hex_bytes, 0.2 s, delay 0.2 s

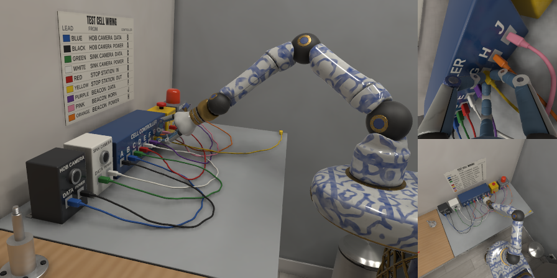R -150 379 1126, -79 58 19, 56 82 -13, 12, tips 0 -12 144, 15 6 145, -13 5 145. Base. Camera 433, 2 32 95, 100 -7 0

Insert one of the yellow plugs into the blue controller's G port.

8057EF7BC800800800CCD80080780181F8188047DF816808800800800
